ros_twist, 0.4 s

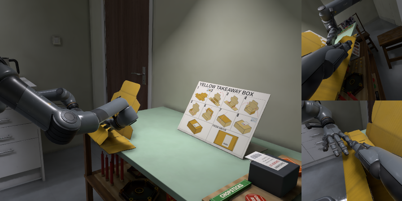R 496 -83 826, -65 37 -67, 54 84 -6, 27, tips 58 103 74, 33 142 96, 6 150 105, -22 148 93. L 462 75 800, -3 -32 -95, -28 91 -30, 28, tips 58 -103 74, 33 -143 96, 6 -153 102, -23 -149 88. Base. Camera 55 -1101 1261, 58 78 -23, 80 -60 2

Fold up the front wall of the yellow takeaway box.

right_twist: {linear: {x: 0.000, y: 0.000, z: 0.000}, angular: {x: 0.00, y: 0.00, z: 0.00}}
right_gripper: {position: 0.027}
right_thumb: {thumb_x: 0.000, thumb_y: 0.000, thumb_z: 0.000}
right_index: {index_x: 0.000, index_y: 0.000, index_z: 0.000}
right_middle: {middle_x: 0.000, middle_y: 0.000, middle_z: 0.000}
right_ring: {ring_x: 0.000, ring_y: -0.006, ring_z: 0.004}
left_twist: {linear: {x: -0.001, y: 0.000, z: -0.026}, angular: {x: 0.00, y: 0.00, z: 0.00}}
left_gripper: {position: 0.028}
left_thumb: {thumb_x: 0.000, thumb_y: 0.000, thumb_z: 0.000}
left_index: {index_x: 0.000, index_y: 0.000, index_z: 0.000}
left_middle: {middle_x: 0.000, middle_y: 0.000, middle_z: 0.000}
left_ring: {ring_x: 0.002, ring_y: 0.004, ring_z: 0.007}
cmd_vel: {linear: {x: 0.000, y: 0.000}, angular: {z: 0.000}}
